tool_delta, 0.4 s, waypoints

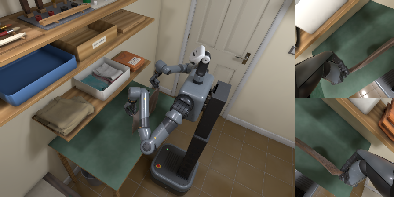R 147 1070 1209, 40 89 -22, -77 46 44, 0, tips 17 32 123, 24 49 125, 6 48 125, -13 48 121. L -29 1048 888, 40 89 -24, 77 -46 -44, 0, tips 13 -48 120, 24 -48 123, 6 -60 125, -13 -50 121. Base. Camera 1365, 5 71 70, 100 -7 0

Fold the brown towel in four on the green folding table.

R500500500500500500499t505532486i498480490m500489494r500500500 L500500500t507479489i498515492m500510495r500500500 B500500500
